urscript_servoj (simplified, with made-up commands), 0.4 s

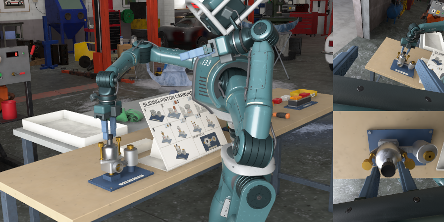R joints 101 19 -108 91 -80 76 101, 471 -50 183, 0 0 -100, -54 -84 0, 35. L joints 10 67 92 143 -50 99 28, 188 294 512, 84 -46 -29, -49 -87 -6, 110. Torso joints 485. Base. Camera 308 1535 659, -3 -97 -24, -100 4 -2
right: servoj([1.7582, 0.3401, -1.8773, 1.5796, -1.3901, 1.3269, 1.7610])
right: rq_move(175)
left: servoj([0.1719, 1.1678, 1.6112, 2.4977, -0.8717, 1.7348, 0.4896])
left: rq_move(0)
set_torso([0.485])
set_base([0.000, 0.000, 0.0000])

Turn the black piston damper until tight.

right: servoj([1.7316, 0.3500, -1.8420, 1.5840, -1.4219, 1.3501, 0.8719])
